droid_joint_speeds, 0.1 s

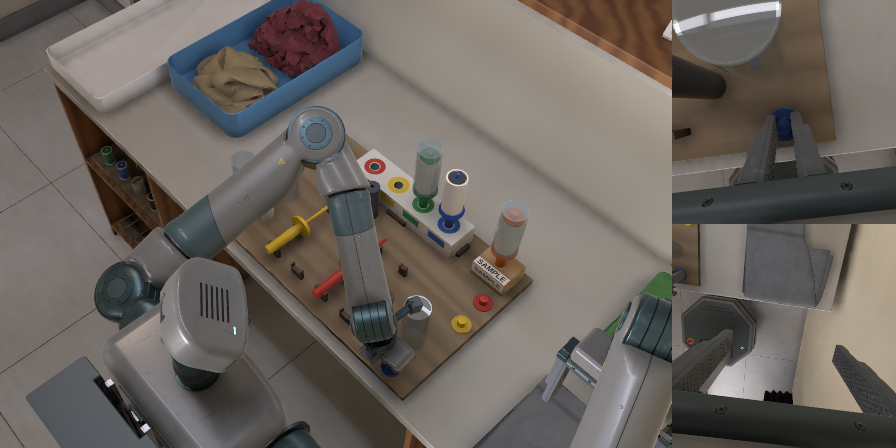R joints 5 133 22 93 -42 109 -162, 379 -469 477, 0 0 -100, 0 -100 0, 128. L joints 113 -2 -113 124 -96 67 -54, 425 -76 38, 26 0 -97, 0 -100 0, 19. Torso joints 588. Base. Camera -145 -535 1461, 41 45 -80, 74 -67 0

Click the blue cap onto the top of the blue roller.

[0.00, 0.00, 0.00, 0.00, 0.00, 0.00, 0.00, 0.00, 0.13, 0.03, 0.07, 0.01, 0.16, -0.02, -0.08, 1.00, 0.000, 0.000, 0.000, 0.00]
